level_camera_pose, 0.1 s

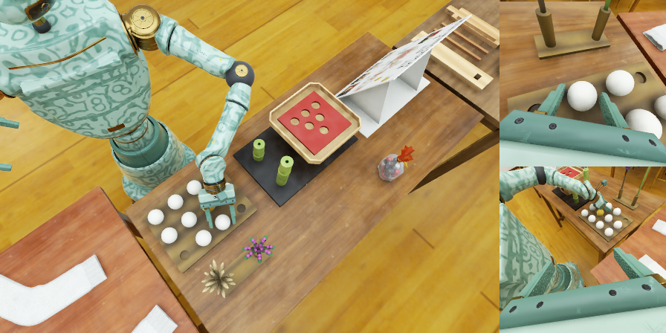R -591 616 314, 73 68 12, 19 -2 -98, 110. L -91 924 188, 13 70 -70, -98 0 -18, 64. Base. Camera 945, 0 92 38, 100 0 0
R352654328573568512519498402110 L477731297513570430402500482064 B500500500

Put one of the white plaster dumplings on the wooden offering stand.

L477731297513570430402500482045
